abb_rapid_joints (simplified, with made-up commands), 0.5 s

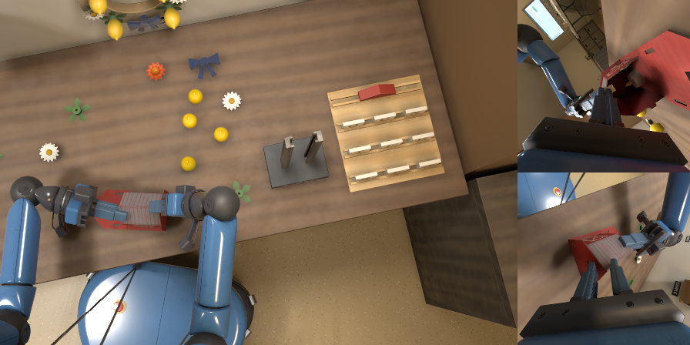R joints -3 -3 109 47 -104 9, 393 -42 102, -9 71 -70, -9 70 71, 26. L joints 10 -7 90 77 -102 -56, 365 48 84, -7 -98 -20, 73 9 -68, 1. Torso joints 646. Base. Camera 313 -299 1410, 15 3 -99, 16 -99 -1
T_ROB_R: MoveAbsJ [-2.8,-3.1,109.2,47.1,-104.2,8.7], v10, fine, tool0;
T_ROB_R: g_MoveTo 26.1;
T_ROB_L: MoveAbsJ [9.6,-6.8,89.6,76.6,-101.6,-56.0], v10, fine, tool0;
T_ROB_L: g_MoveTo 1.3;
Set_torso [646.1];
Set_base [0.0,0.0,0.0];

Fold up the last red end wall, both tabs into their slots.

T_ROB_R: MoveAbsJ [-3.0,-3.1,109.1,46.8,-104.1,8.7], v10, fine, tool0;
T_ROB_R: g_MoveTo 25.8;
T_ROB_L: MoveAbsJ [9.3,-6.9,89.9,76.2,-101.4,-55.9], v10, fine, tool0;
T_ROB_L: g_MoveTo 16.3;
Set_base [0.1,0.0,0.0];
